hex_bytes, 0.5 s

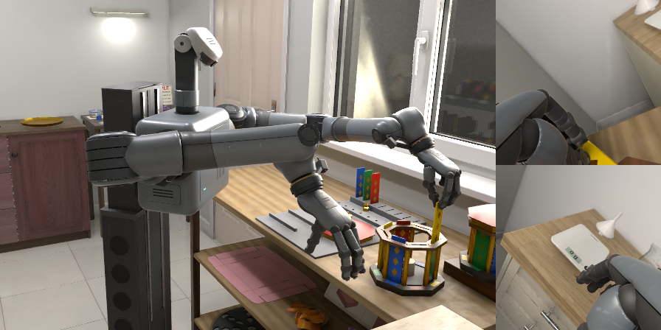R 175 439 909, 0 100 0, 66 0 -75, 96, tips 17 -13 122, 29 106 123, 6 107 125, -18 107 121. L 492 425 1208, 5 100 -8, -70 9 71, 0, tips 16 -40 123, 24 -54 125, 6 -54 124, -13 -42 57. Base. Camera 665, 1 27 96, 100 -2 0

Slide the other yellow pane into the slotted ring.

8008008008008008000008008008008008008008008008008008008007EB854B79800800800FEF8178078118008188018008008007FD7E97FA800800800
